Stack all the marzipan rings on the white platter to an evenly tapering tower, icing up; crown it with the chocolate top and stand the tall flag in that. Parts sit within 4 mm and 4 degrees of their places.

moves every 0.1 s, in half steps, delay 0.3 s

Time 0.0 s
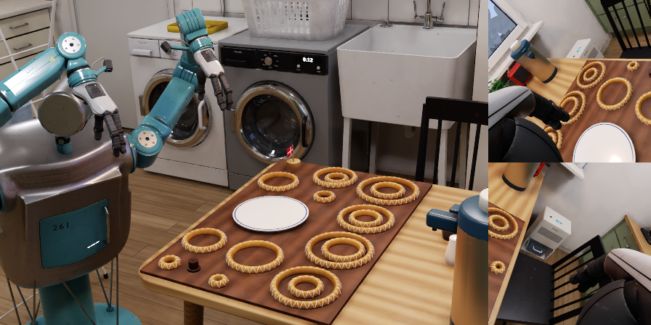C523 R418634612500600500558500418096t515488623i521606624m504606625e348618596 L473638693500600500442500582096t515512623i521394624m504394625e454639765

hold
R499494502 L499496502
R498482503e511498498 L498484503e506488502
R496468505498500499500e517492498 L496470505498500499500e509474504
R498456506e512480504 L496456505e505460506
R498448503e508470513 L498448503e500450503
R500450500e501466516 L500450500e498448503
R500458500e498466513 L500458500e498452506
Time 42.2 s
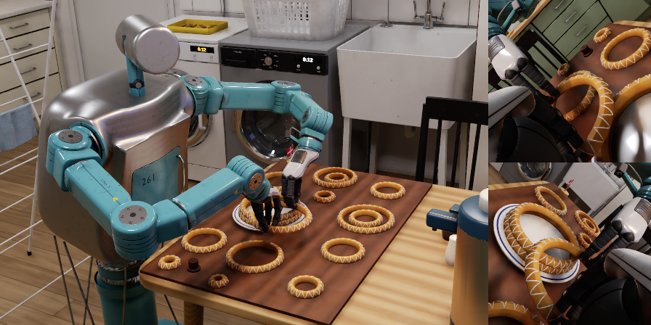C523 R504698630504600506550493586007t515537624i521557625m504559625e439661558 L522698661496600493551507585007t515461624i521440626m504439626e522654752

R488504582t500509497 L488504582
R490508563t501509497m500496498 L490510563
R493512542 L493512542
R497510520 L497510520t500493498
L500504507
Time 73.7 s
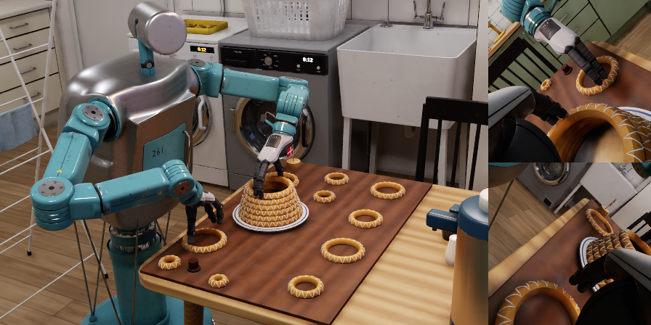C523 R464707640502600503551497586096t515488623i521605625m504606626e388659589 L508692671498600497551503586096t515519619i521389621m504388623e531657762

L500480503t499502499i500498499m500498498
L500462510t500503499i500497499m500497498
L507460540t504508495i500491494m500492494
L513470572t501506495i500492493m500492493
L515482592t501505496i500494495m500494495
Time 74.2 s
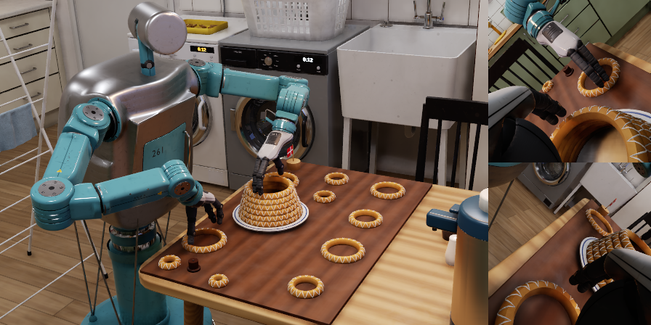C523 R464707640502600503551497586096t515488623i521605625m504606626e388659589 L508688672498600497551503586096t515523618i521386620m504385621e531655762

L516494598t497501498e489490597
L516504598
L516512598
L516524598
L517536593
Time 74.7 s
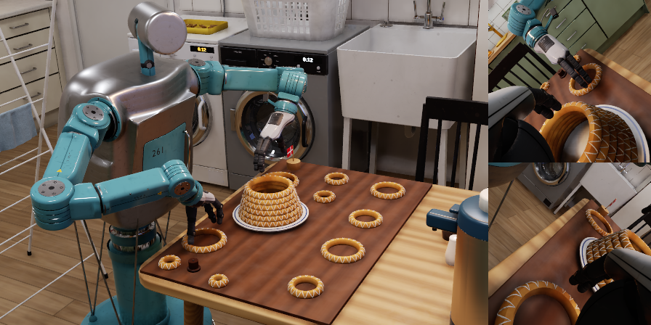C523 R464707640502600503551497586096t515488623i521605625m504606626e388659589 L512684695499600497550503586096t516530613i521378613m504377615e529652785

L516550585
L511560574
L509566554
L505566536
L504558518
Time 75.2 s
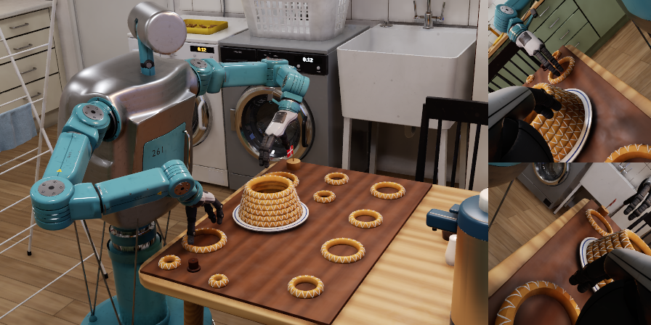C523 R464707640502600503551497586096t515488623i521605625m504606626e388659589 L516695719498600497550503586096t515529613i521378613m504377615e517652809

L502542507
L500524503
hold
hold
hold
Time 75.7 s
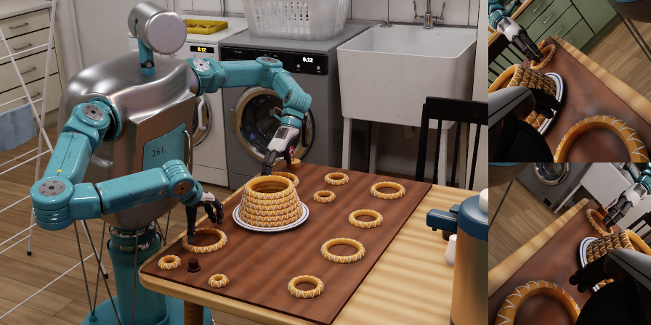C523 R464707640502600503551497586096t515488623i521605625m504606626e388659589 L516708724498600497551503586096t515529613i521378613m504377615e514654813

L500510500t500497502i500505503m500505503
L500520500
L500524500t500497502m500504503
L500522500t500497502i500501501
Lt500501500
L500504500t500496502i500504502m500502501
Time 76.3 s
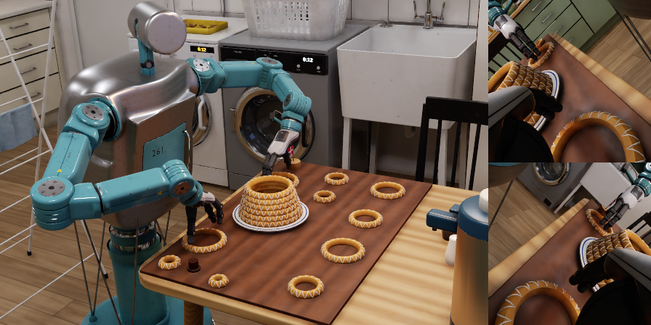C523 R464707640502600503551497586096t515488623i521605625m504606626e388659589 L516711724498600498551503586096t515527614i521382616m504381617e514655813

Lt500500499i500501500m500501500
Lt500495502i500503501m500502500
Lt500500501i500500501m500502502
Lt500496503i500501502m500503503
Li500502502m500503503
Lt500496502i500505503m500505503
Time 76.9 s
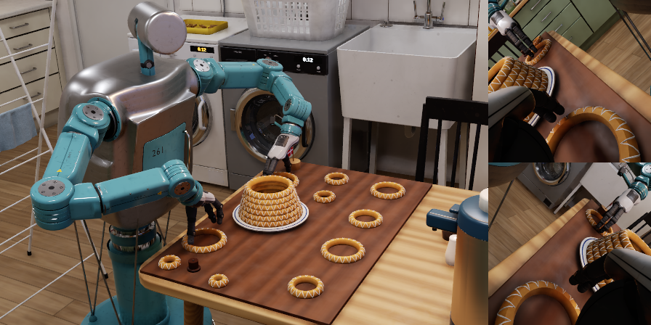C523 R464707640502600503551497586096t515488623i521605625m504606626e388659589 L516713724498600497551503586096t515523616i521385617m504383618e514656813

Li500506503m500505503
Lt500498501i500505503m500505503
Lt500498501i500505503m500505503
Lt500502499i501500500m500501500
Lt500496501i500503501m500502500
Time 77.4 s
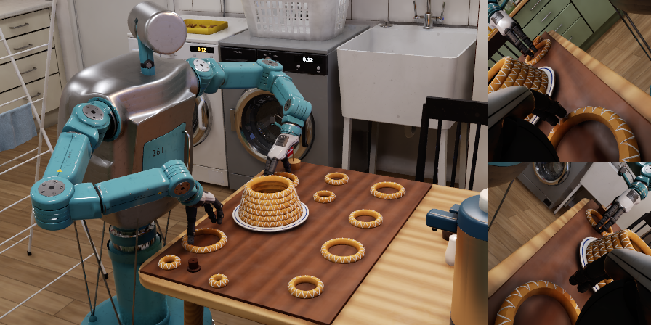C523 R464707640502600503551497586096t515488623i521605625m504606626e388659589 L516713724498600497551503586096t515519619i521389621m504389623e514656813

Lt500489503i500507502m500504500
Lt500485504i499510503m500506501
L500498500m500507501
L498494499t500487503i500513504m500510502
L498488499
L500480500i500513504
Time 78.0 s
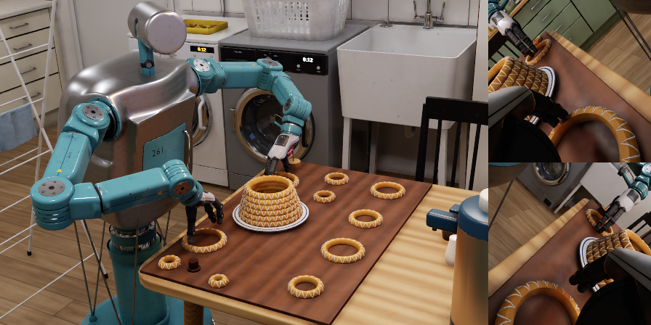C523 R464707640502600503551497586096t515488623i521605625m504606626e388659589 L516713724498600498550503586096t515515621i521391622m504391624e514656813

L500464497e504482501
L498446489
L495428471
L490418450
L489424429
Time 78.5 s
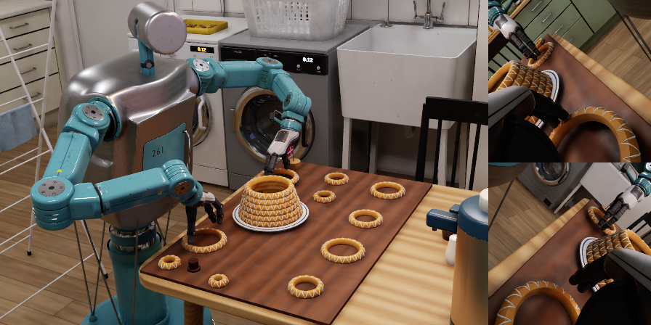C523 R464707640502600503551497586096t515488623i521605625m504606626e388660589 L516707724498600497550503586096t516515621i521392623m504392625e515653813

L487438412t498488502
L484452402
L483464397
L483476394e531494393
L482484395498500499500
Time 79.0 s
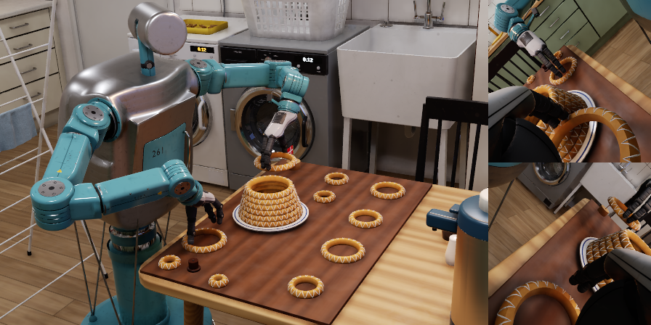C523 R464707640502600502551497586096t515488623i521605625m504606626e388660589 L514688706498600498551503586096t516515621i521392623m504392625e526653794

L484494402
L485504413
L490512434
L493518457
L497514480
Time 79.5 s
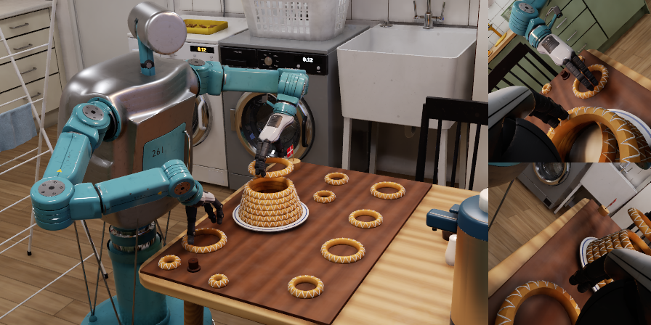C523 R464707640501600502551497586096t515488623i521605625m504606626e388659589 L509683679498600498551502586096t515514621i521392623m504392625e531653766

hold
L500500500
Lt498490502
Ri500502500
Rt500497499i500506498m500502499
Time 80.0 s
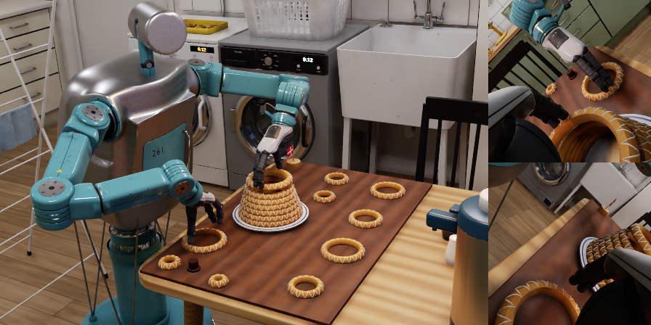C523 R464707640502600503551497586096t515488623i521605625m504606626e388659589 L508686671499600497551503586096t515514621i521392623m504392625e531654761

Rt500489495i500513493m500509495
Rt500482490i500519488m500517490
Rt501481487i500518486m500518487
Rt503486488
Ri500507493m500510492
Rt501496496
